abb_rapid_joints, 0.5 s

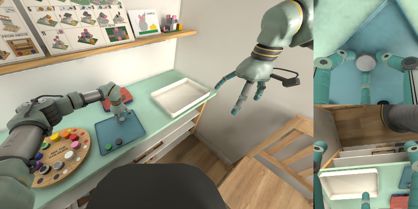R joints 110 57 -82 109 -125 141 91, 423 -307 1114, 0 0 -100, 0 100 0, 142, tips 0 -82 147, 71 41 147, -71 41 147. L joints 79 33 -94 75 -124 92 -58, 579 230 799, 0 0 -100, 29 -96 0, 44, tips 0 30 147, 26 -15 147, -26 -15 147. Torso joints 344. Base. Camera 108 -2 1382, 72 -1 -69, -1 -100 0
T_ROB_R: MoveAbsJ [110.2,56.6,-81.8,108.7,-125.4,141.1,91.4], vmax, fine, tool0;
T_ROB_R: g_MoveTo 142.1;
T_ROB_R: Set_thumb [0.0,-81.8,146.7];
T_ROB_R: Set_index [70.7,40.8,146.7];
T_ROB_R: Set_middle [-70.7,40.8,146.7];
T_ROB_L: MoveAbsJ [78.5,33.2,-94.2,74.8,-124.5,92.1,-57.9], vmax, fine, tool0;
T_ROB_L: g_MoveTo 44.3;
T_ROB_L: Set_thumb [0.0,30.2,146.5];
T_ROB_L: Set_index [26.3,-14.9,146.7];
T_ROB_L: Set_middle [-26.1,-15.0,146.6];
Set_torso [343.7];
Set_base [0.0,0.0,0.0];

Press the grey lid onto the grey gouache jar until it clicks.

T_ROB_L: MoveAbsJ [78.5,33.2,-94.2,74.9,-124.5,92.0,-57.8], vmax, fine, tool0;
T_ROB_L: g_MoveTo 15.8;
T_ROB_L: Set_thumb [0.0,9.0,139.7];
T_ROB_L: Set_index [1.4,-1.0,136.1];
T_ROB_L: Set_middle [-1.9,-1.2,136.0];
